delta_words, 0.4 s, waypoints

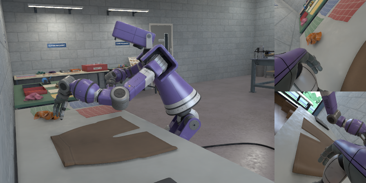R -188 352 1535, -4 97 -25, 14 -24 -96, 52, tips 15 13 124, 21 80 125, 4 81 125, -12 81 122. L -452 346 1225, -22 97 -13, 49 0 -87, 52, tips 15 -13 124, 21 -80 125, 4 -81 125, -12 -81 121. Base. Camera 1257, -1 18 98, 100 5 0

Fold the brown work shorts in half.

R right 39 down 8 near 45 tipaway 13 ccw 19 open 1t500500500i500500500m500500500r500500500 L tipaway 0 close 1t500500500i500500500m500500500r500500500 B500500500
